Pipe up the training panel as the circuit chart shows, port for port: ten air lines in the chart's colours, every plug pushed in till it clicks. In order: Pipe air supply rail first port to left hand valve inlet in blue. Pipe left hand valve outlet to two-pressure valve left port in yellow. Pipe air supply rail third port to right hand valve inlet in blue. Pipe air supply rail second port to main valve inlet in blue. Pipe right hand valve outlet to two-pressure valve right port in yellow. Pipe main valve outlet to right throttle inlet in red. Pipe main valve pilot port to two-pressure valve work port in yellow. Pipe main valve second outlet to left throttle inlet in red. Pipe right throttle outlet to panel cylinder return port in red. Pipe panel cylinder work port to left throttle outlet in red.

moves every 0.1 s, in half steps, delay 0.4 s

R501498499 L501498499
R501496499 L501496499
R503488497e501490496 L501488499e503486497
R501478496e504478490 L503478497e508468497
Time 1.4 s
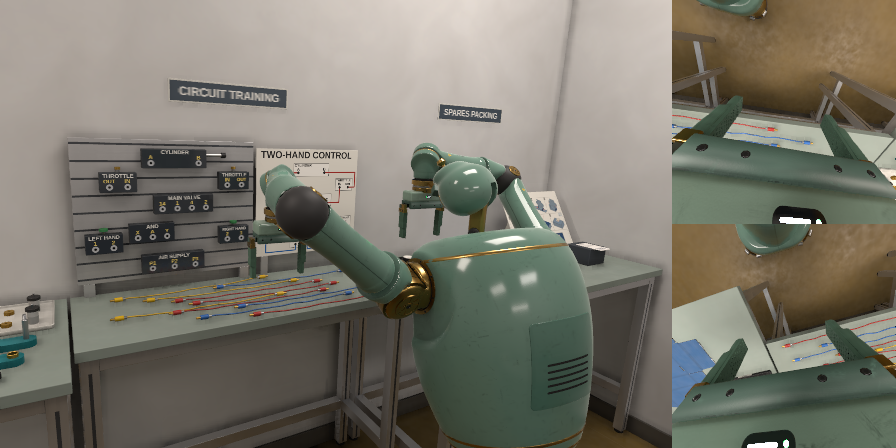C511 R565574570500600499411500455110e631533595 L469588514499600501411499455110e487537443

R501466496501500501500e505466486 L501466496501500501500e514450497
R503458497e508458483 L501458496e517440499
R503450497e508454480 L503450497e517436499
R501446499e506452479 L501446499e516436501
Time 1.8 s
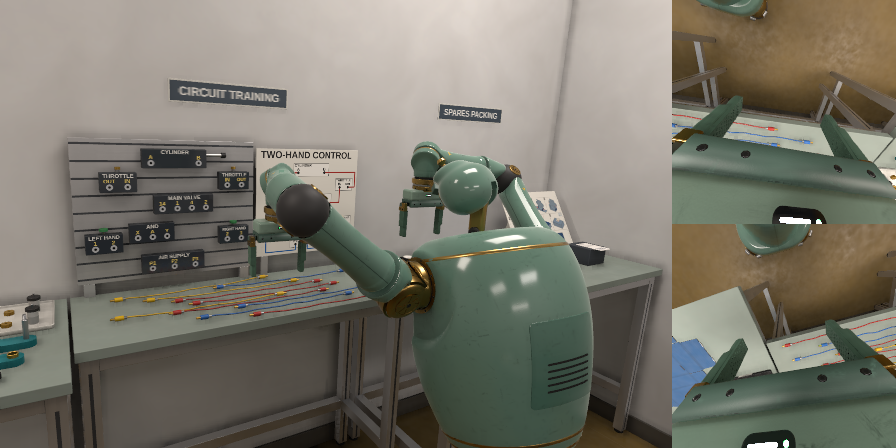C511 R565573570500600499411500455110e631532595 L469586514499600501411500455110e487536443

R501448499e506452479 L501448499e513440501
R501454499e506454481 L501454499e508446500
R501456499e505456483 L500456500e506450500
R500458500e505458483 L499458499e504452498
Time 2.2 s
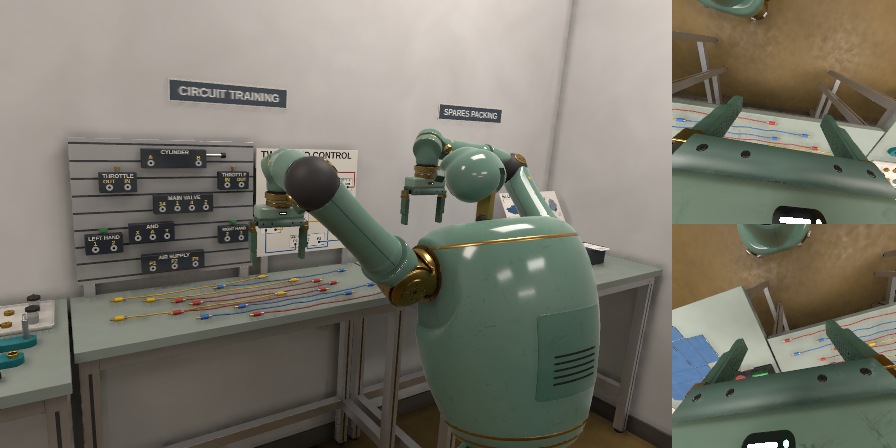C511 R565563569500600500411500455110e633524591 L469577513499600501411499455110e491524443

R500460500e505458483 L501458499e504454498
R500460500e504458484 L501458499e504454498
R501460499e505458486 L500460500e503454500
R503458500e505458486 L500460500e503454500
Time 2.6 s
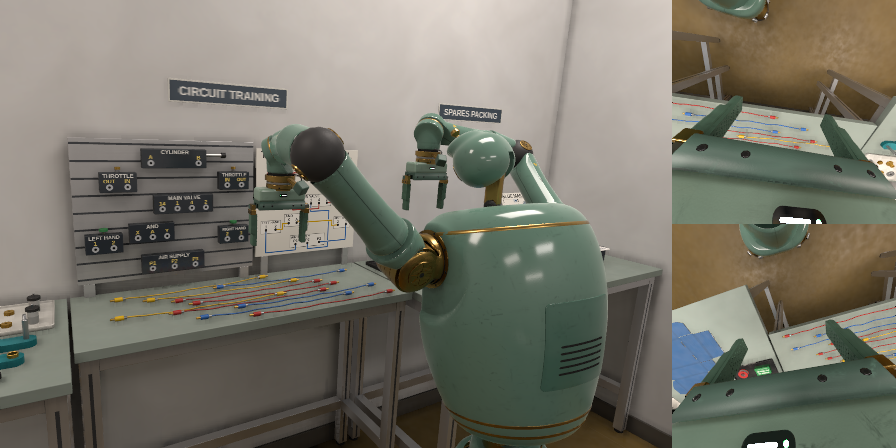C511 R565553569500600500411500455110e634514587 L469567513499600501411499455110e493512444

R500458500e504458484 L500458500e503454500
R500460500e502458486 L501458499e503454500
R500458500e502458486 L501458499e503454500
R501456501e502458486 L500458500e503454500
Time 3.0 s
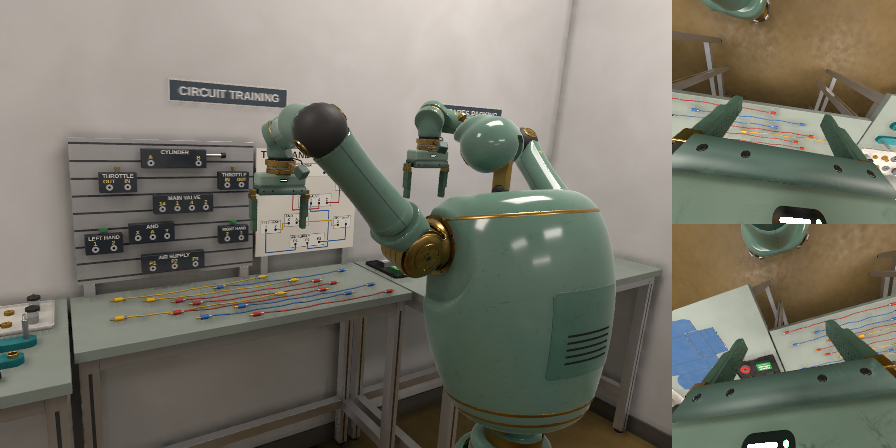C511 R565545569500600500411500455110e635505584 L469558513499600501411499455110e494502444

R501456501e502458486 L500458500e503454500
R500458500e502458486 L500458500e503454500
R500458500e502456486 L500456500e504454501
R500460500e501458487 L500458500e501456501
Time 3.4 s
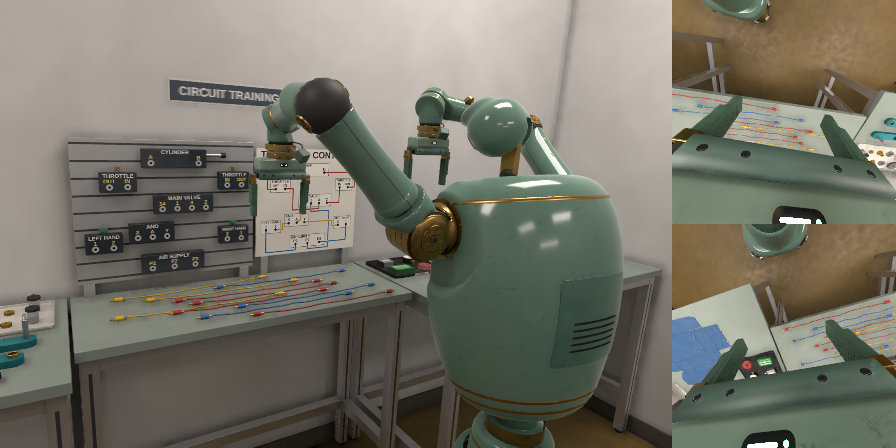C511 R565535569500600500411500455110e635494580 L469548513499600501411499455110e494489444

R500458500e501458487 L500458500e501456501
R500458500e501458487 L500460500e501456501
R501460501e501458487 L500460500e503456503
R501464501e501462490 L500464500e500460503
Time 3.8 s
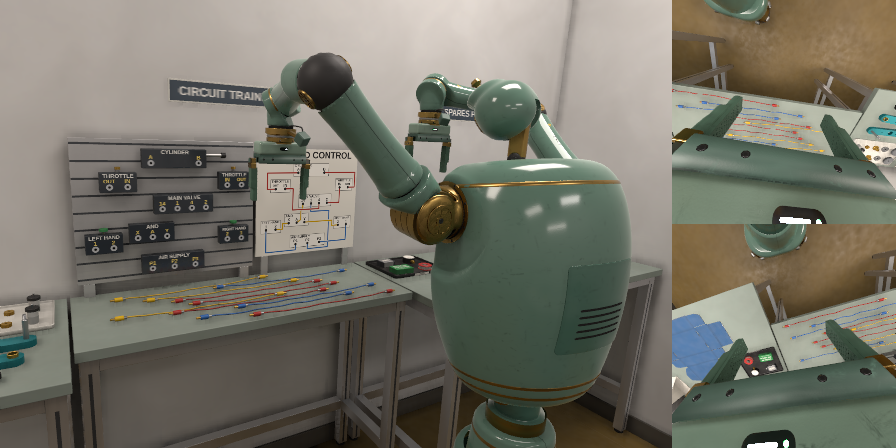C511 R565526570500600500411500455110e636485577 L469540513499600501411499455110e495480445

R500472500e500466494 L501472501e497462503
R500482500e500476497 L499482501e494474503
L499492501500500500500e496488502
R500498503 L500498500
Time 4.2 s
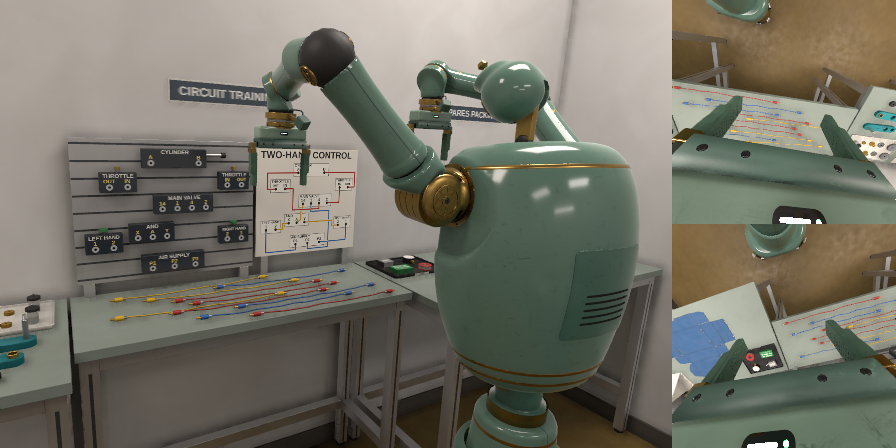C511 R565518570500600500411500455110e636476574 L469531514499600501411499455110e495471446

hold
hold
hold
hold
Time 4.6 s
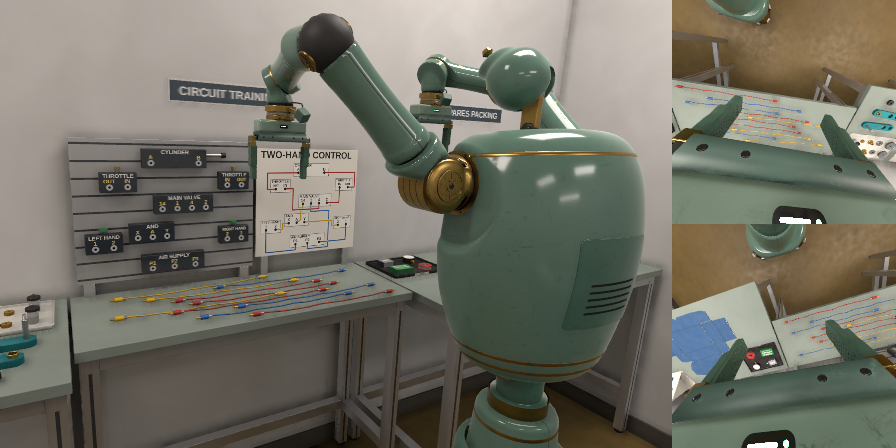C511 R565516570500600500411500455110e636473574 L469530514499600501411499455110e494467446

L500500500
L497502500501502501500
L493506502503504503500
L492512503504506504500e496506496
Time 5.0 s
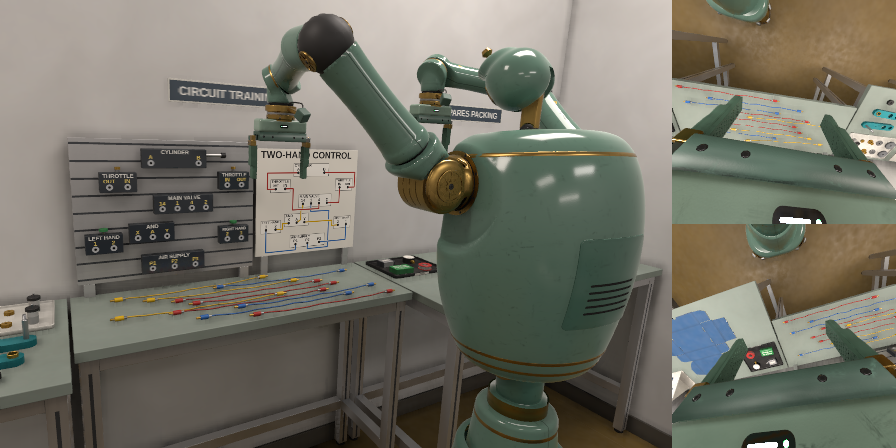C511 R565516570500600500411500455110e636473574 L469529514499600501411499455110e495467446

L487518505506508505500e496506496
L483522506509512508500e493510490
L481526509510516510500e490514488
L478530512512518511500e488518486
